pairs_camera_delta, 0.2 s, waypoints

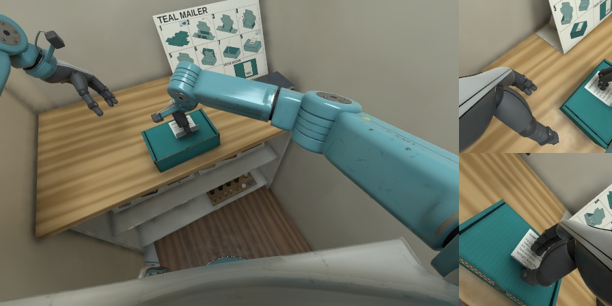R -142 -78 616, 7 65 75, -51 -63 59, 41, tips 15 20 124, 21 75 125, 4 75 125. L -348 -133 544, 46 72 51, 17 49 -85, 87, tips 15 4 124, 21 -98 126, 5 -98 125. Base. Head -8 57. Camera 1396, 0 -55 -83

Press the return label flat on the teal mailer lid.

R: position x=+2 y=+6 z=+2 rotation rx=-0.4 ry=+0.3 rz=-0.3 grip=+11 thumb thumb_x=+0 thumb_y=-10 thumb_z=+0 index index_x=+0 index_y=+7 index_z=+1 middle middle_x=+0 middle_y=+7 middle_z=+1 | L: position x=+0 y=+0 z=+0 thumb thumb_x=+0 thumb_y=+0 thumb_z=+0 index index_x=+0 index_y=+0 index_z=+0 middle middle_x=+0 middle_y=+0 middle_z=+1 | base forward=+0 left=+0 turn_left=+0.0 | head pan=+0.2 tilt=+0.0
